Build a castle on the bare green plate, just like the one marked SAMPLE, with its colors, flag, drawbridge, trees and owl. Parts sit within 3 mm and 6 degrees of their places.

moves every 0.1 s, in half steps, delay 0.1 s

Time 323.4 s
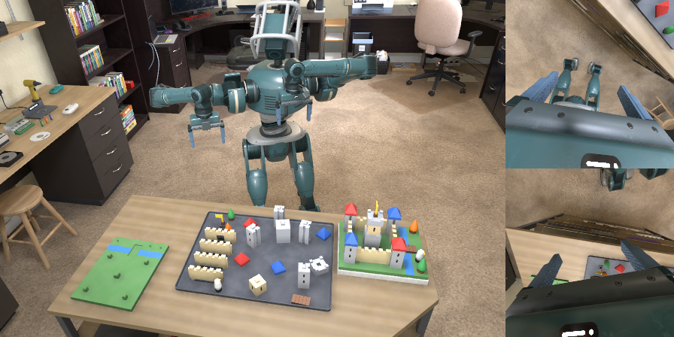C535 R444695574501600500598499517110e392661623 L530678580500600500402500482110e601633602

hold
B500499502
B499496507
B497491513
B496486520
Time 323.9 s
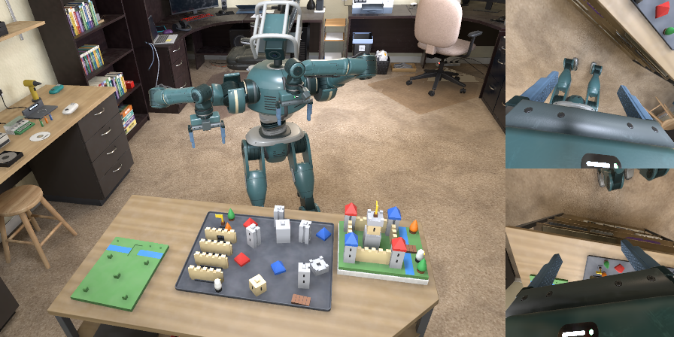C535 R444695573500600500598500519110e391661622 L530678580500600500402500481110e601633603

B495482527
B494478533
B493474538
B492470544
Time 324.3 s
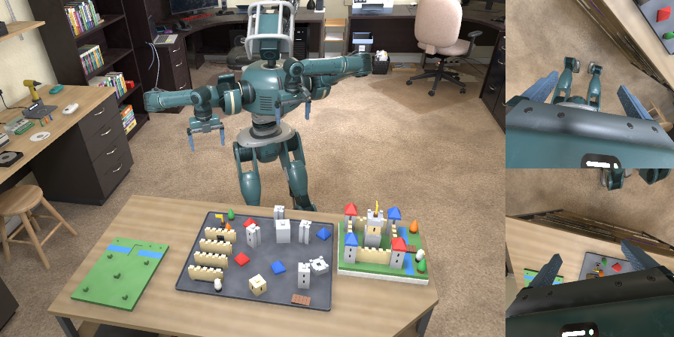C535 R444695568500600500596500527110e388661614 L529678582500600500404500473110e598633610

B492467548
B492465552
B491464554
B491462557
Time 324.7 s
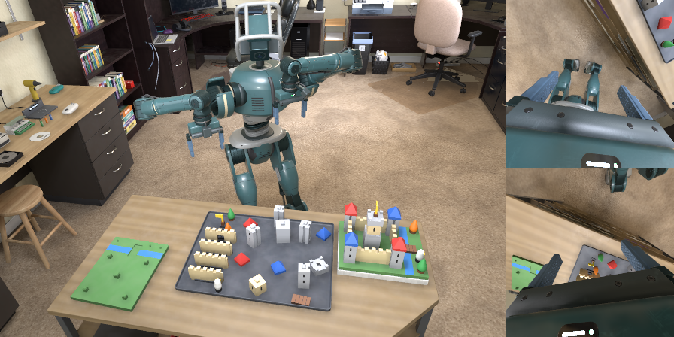C535 R444695559500600500591499540110e382661596 L527678585500600500409500459110e592633622

B490461558
B490460559
B491460559
B491461558
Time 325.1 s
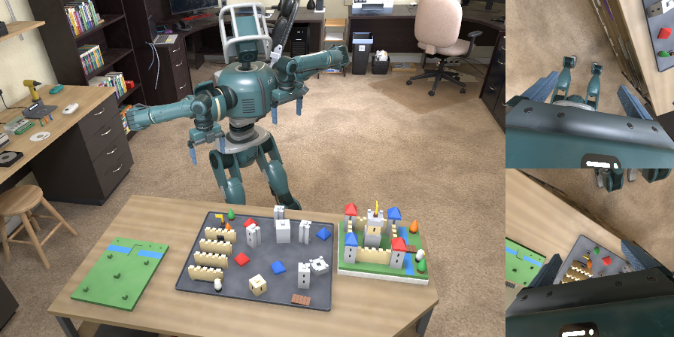C535 R447695548500600500583499555110e380661575 L524678588500600500417500444110e582633635

B491463555
B491465552
B492467549
B492469546
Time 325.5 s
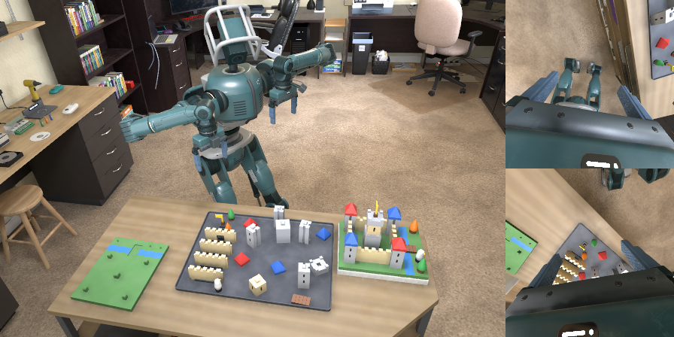C535 R451695538500600501573499568110e380661553 L520678590500600500427500432110e570633646

B493473541
B494477535
B495481529
B496484523
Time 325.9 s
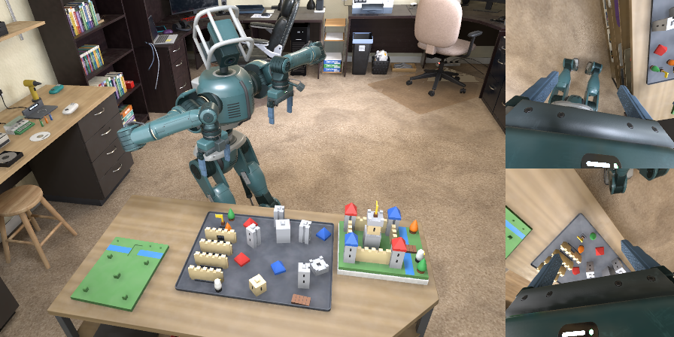C535 R455695532500600501565499576110e383661538 L518678591500600500435500424110e560633653

B497489516
B498494509
B498497506
B494495513
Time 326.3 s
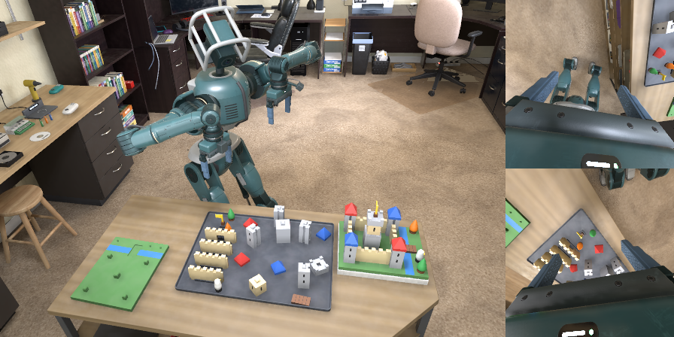C535 R457695530500600501562499579110e385661531 L517678591500600500439500421110e556633655

B487488528
B479480545
B473474558
B469470566
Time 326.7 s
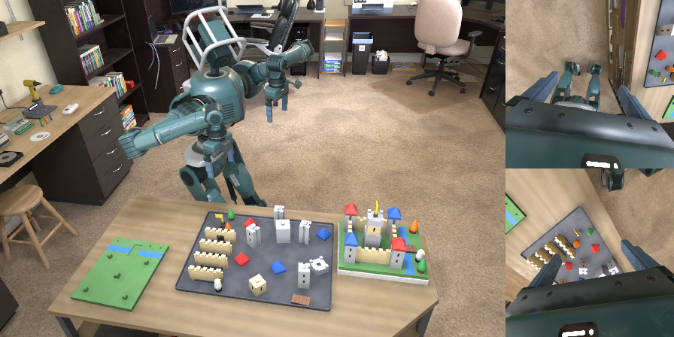C535 R460695530500600501554499584110e387661526 L514678597500600500447500415110e548633662

B468468570
B468468571
B471471566
B475476556
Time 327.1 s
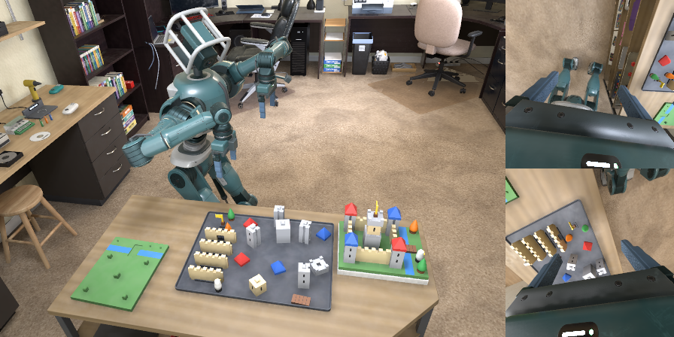C535 R465695531500600501536499593110e395661513 L505678608500600500465500406110e525633679

B481482543
B488488527
B495495511
hold
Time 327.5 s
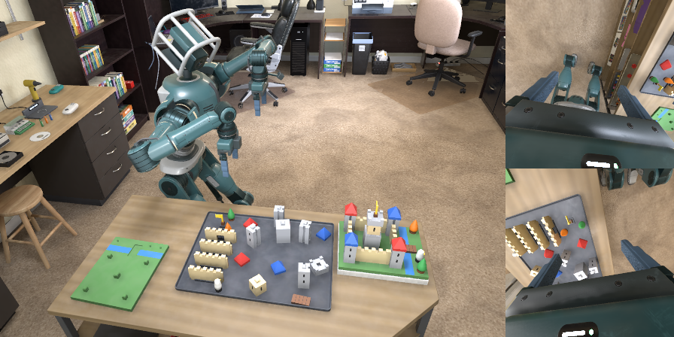C535 R468695532500600501525499597110e402661505 L499678613500600500475500403110e509633687

hold
hold
hold
R500496500500500500460 L500500502
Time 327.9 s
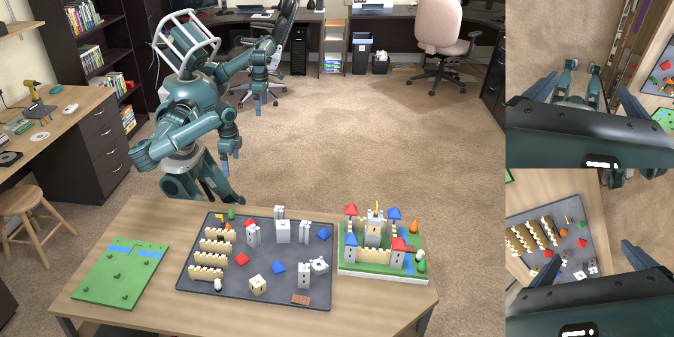C535 R469695532500600501525499597110e402661505 L499678613500600500475500403110e509633687

R500470500500500500460 L506500522
R500442500500500500460e512476502 L514500545
R504436499500504500460e518476501 L521500573
R508448491500510500460e518480501 L527500593
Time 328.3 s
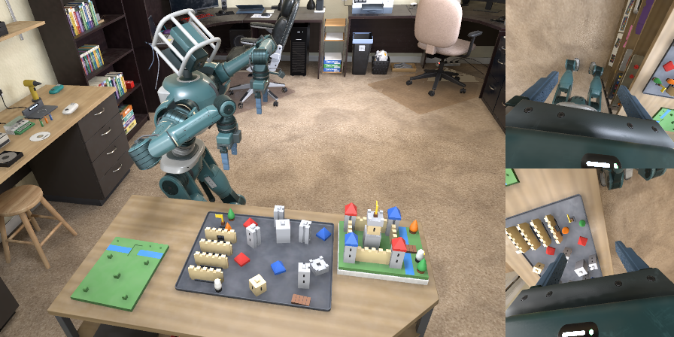C535 R469687532500600501526499597086e403659505 L501678619500600500475500403110e509634691

R514470480500520500500e516488501 L529500603
R522492472500528500500 L529500605
R533508457500542500500 L529500603
R539516446500556500500 L529500603e476524595
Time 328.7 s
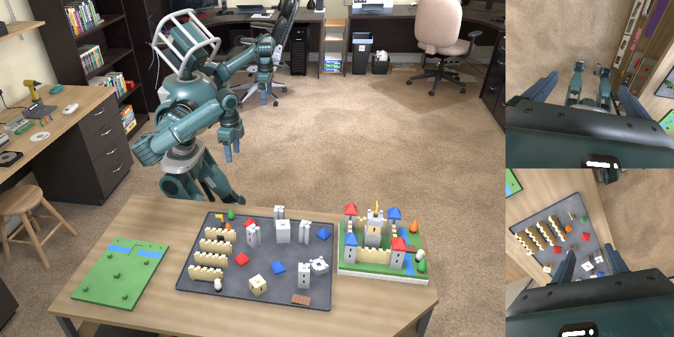C535 R472682527500600501541499591051e406656506 L507678641500600500475500403110e509638712

R542520441500562500500 L529500603e468524592
R541522443500564500500 L529500605502500498500e463526587
R539520444500564500500 L529500605e460532582
R536520448500566500500 L527500603e460534574
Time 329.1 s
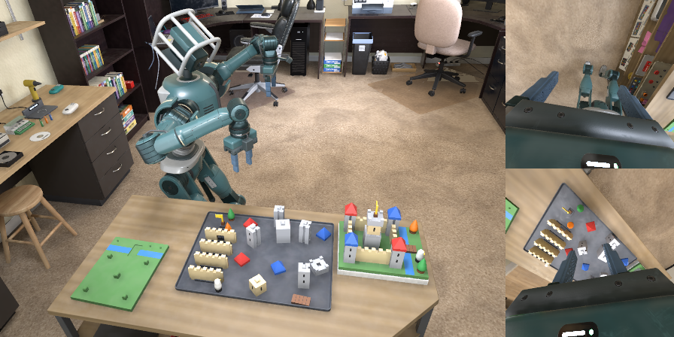C535 R481687515500600501577500564051e410654506 L513678663500600500475500403110e502644732

R532520451498566500500 L527500603e456534569
R529522453498564500500 L529500603e454532562
R529522457500564500500 L529500603e453534556
R526520458500564500500 L528500601502498500500e454530548
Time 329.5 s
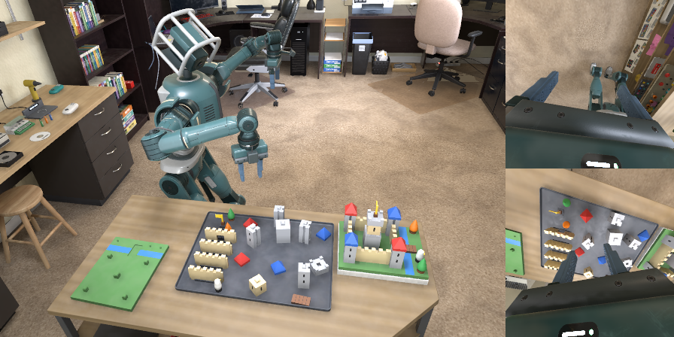C535 R487691505499600501598500521051e414652506 L519678684500600500475500403110e493651747

R524520462500564500500 L523500584
R521520465498564500500 L515500558
R519522467498566500500e516508499 L509500530
R516522470500564500500
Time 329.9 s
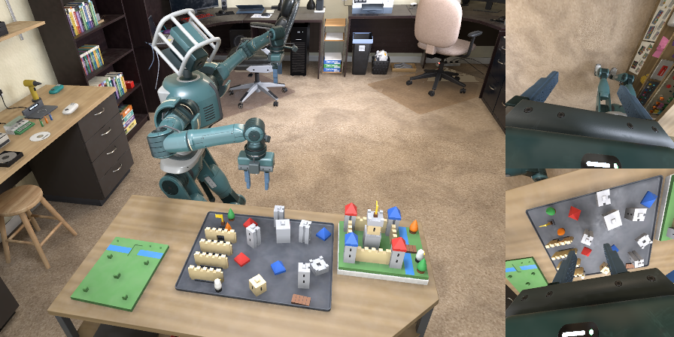C535 R492695497499600501597501474051e419651507 L523678700500600500476500403110e485656755

R511522474500564498500
R511520476500564500500 L500500498500500500500
R506520479500564500500
R505522483500564500500
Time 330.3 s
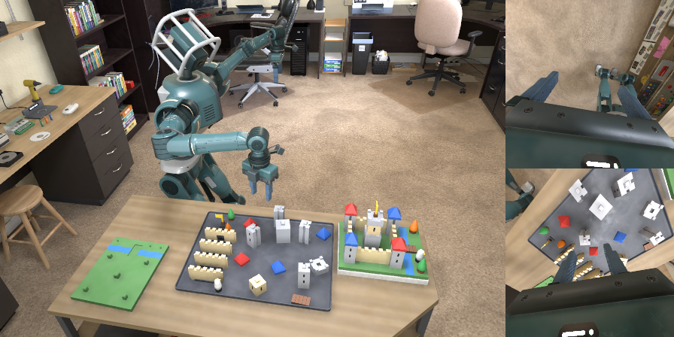C535 R494700491499600501574501433051e422652506 L523678700500600500475500403110e484657755

R501522484500566500500
R499522485500566500500
R498520489500566500500
R495522493500564502500
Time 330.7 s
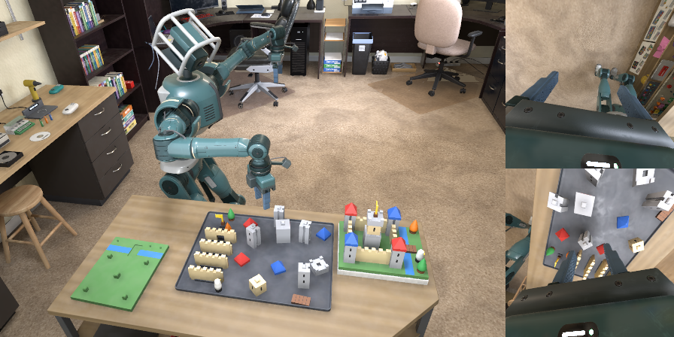C535 R494705488500600501535501406051e422653506 L523678700500600500475500403110e484657755

R491522496500564502500
R488522500500564500500
R485520501500564500500e481524494
R485520505500566500500
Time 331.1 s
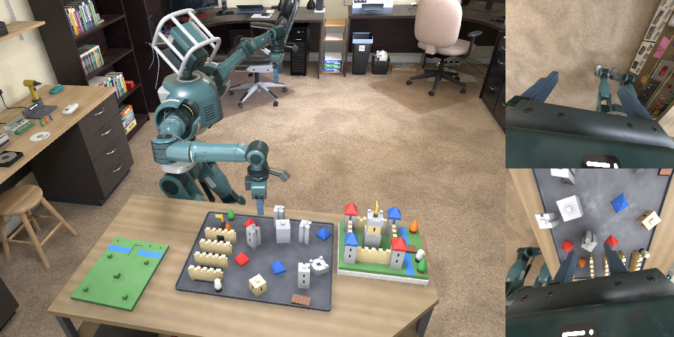C535 R492709488500600501488501401051e421656506 L523678700500600500475500403110e484657755

R480522506500566500500
R480522508500564500500
R477522512500558502500
R479524512500552502500
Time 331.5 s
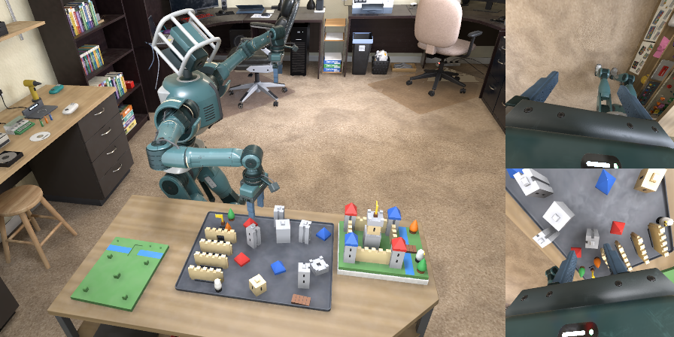C535 R488714489500600501445501417051e416660505 L523678700500600500475500403110e484657755

R484542509500538500500
R491560506502524500500
R495562503
R500550500500502500500
